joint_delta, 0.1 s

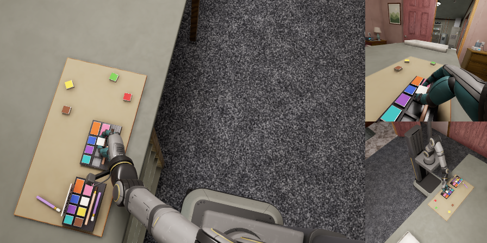R joints 1 18 -17 126 66 -29 11, 498 -214 38, 63 -9 -77, 0 -99 12, 9, tips 13 24 104, 13 55 105, 6 37 55. Torso joints 539. Base. Camera 241 -71 1048, 5 -24 -97, -97 -22 1

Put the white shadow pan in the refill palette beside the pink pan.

R496511501492526500480491t500505498i501495499m500500500 B500500500
